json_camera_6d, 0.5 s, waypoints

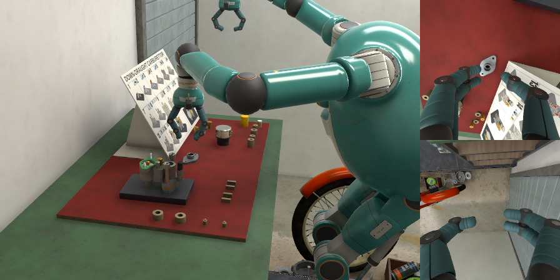R 78 -460 1902, -3 92 39, -98 -9 15, 42, tips 0 -30 129, 12 29 130, -12 29 130. L -64 -18 1344, -2 92 39, -100 -2 -1, 35, tips 0 29 146, 12 -23 147, -12 -23 147. Base. Camera 610, 2 -92 -39
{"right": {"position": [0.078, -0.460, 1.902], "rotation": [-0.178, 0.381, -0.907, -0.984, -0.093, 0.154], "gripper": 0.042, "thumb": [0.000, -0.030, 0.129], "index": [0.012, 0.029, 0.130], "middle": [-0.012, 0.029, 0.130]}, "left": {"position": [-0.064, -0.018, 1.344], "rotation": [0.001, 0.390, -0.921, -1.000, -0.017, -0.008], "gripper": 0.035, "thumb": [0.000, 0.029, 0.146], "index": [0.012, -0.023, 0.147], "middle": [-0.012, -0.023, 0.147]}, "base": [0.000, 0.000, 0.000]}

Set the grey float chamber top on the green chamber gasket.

{"right": {"position": [0.077, -0.459, 1.901], "rotation": [-0.178, 0.372, -0.911, -0.984, -0.087, 0.156], "gripper": 0.041, "thumb": [0.000, -0.030, 0.129], "index": [0.012, 0.029, 0.130], "middle": [-0.012, 0.030, 0.131]}, "left": {"position": [-0.061, -0.005, 1.360], "rotation": [-0.281, 0.369, -0.886, -0.960, -0.125, 0.252], "gripper": 0.017, "thumb": [0.000, 0.024, 0.146], "index": [0.012, -0.019, 0.146], "middle": [-0.012, -0.020, 0.146]}, "base": [-0.001, 0.001, 0.000]}
